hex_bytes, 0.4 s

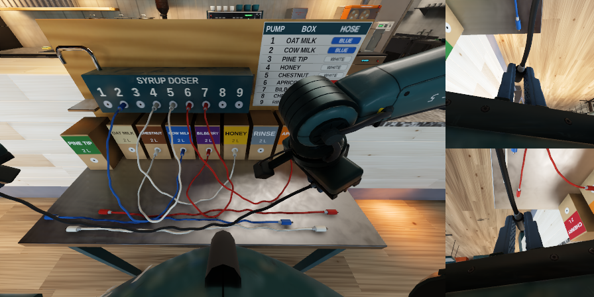R 200 260 189, 47 86 17, -35 0 94, 15. L -486 261 177, -48 86 16, -32 0 -95, 14. Base. Head 0 41. Camera 1303, 0 66 75, 100 0 0

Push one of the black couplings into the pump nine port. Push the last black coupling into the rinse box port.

6D1A4478166D808518FFF8D651358A9D7813B0FFFF800800800800800
